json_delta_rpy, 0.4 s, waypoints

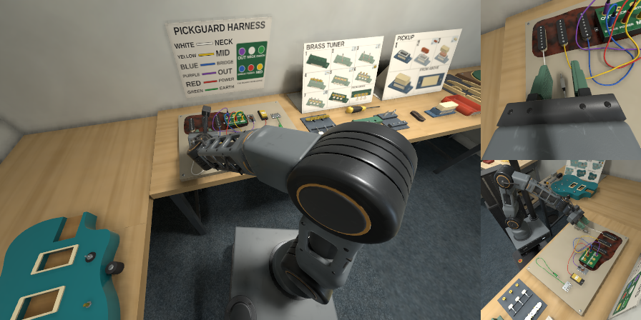R 450 325 72, 86 25 -46, 24 -97 -6, 34. Base. Camera 14 170 493, 61 3 -79, 4 -100 0

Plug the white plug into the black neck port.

{"arm": {"position": {"x": -3.6, "y": 10.1, "z": -26.4}, "rotation": {"roll": -3.8, "pitch": 0.6, "yaw": 2.5}}, "base": {"forward": 0.1, "left": 0.0, "turn_left": 0.0}}
